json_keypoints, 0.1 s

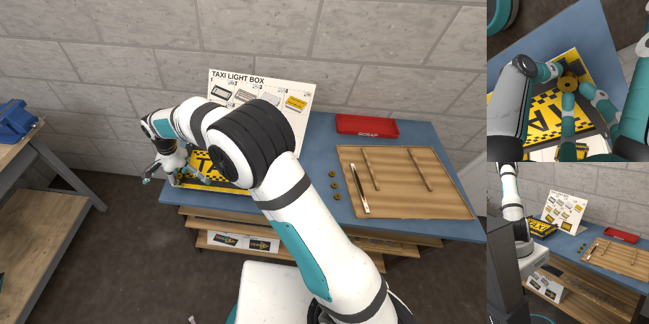R 449 494 88, 0 -1 -100, 99 12 0, 30, tips 0 -23 146, 108 -35 134, 13 19 146, -13 19 146, -111 -36 131. Base. Head 8 53. Camera 15 200 796, 59 8 -80, 14 -99 0
{"arm": {"points": [448.4, 494.4, 207.9, 423.9, 490.5, 87.9, 473.9, 496.7, 88.0], "thumb": [0.0, -23.3, 146.3], "index": [107.8, -35.0, 133.6], "middle": [13.5, 18.6, 146.3], "ring": [-13.3, 19.0, 146.1], "little": [-110.9, -35.9, 131.0]}, "base": [0.0, 0.0, 0.000], "head": [0.140, 0.926]}

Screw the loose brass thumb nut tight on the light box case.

{"arm": {"points": [448.4, 494.1, 208.7, 428.0, 479.6, 88.6, 470.1, 507.4, 88.7], "thumb": [0.0, -23.0, 146.2], "index": [112.8, -37.0, 129.6], "middle": [13.6, 18.6, 146.3], "ring": [-14.0, 18.7, 146.5], "little": [-112.3, -36.4, 129.7]}, "base": [-0.1, -0.2, 0.000], "head": [0.138, 0.926]}
